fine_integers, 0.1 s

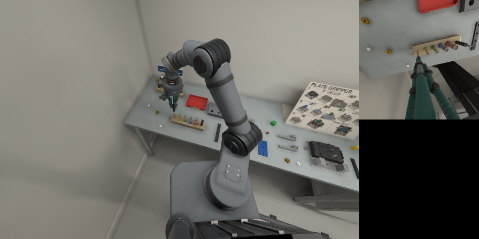R 530 178 169, -1 1 -100, 18 -98 -1, 13. Camera 10 166 826, 54 -2 -84, -5 -100 0
52954,17824,16850,-31227,-2775,120,1338

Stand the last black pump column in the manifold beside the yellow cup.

52906,17824,16517,-31228,-2762,99,767
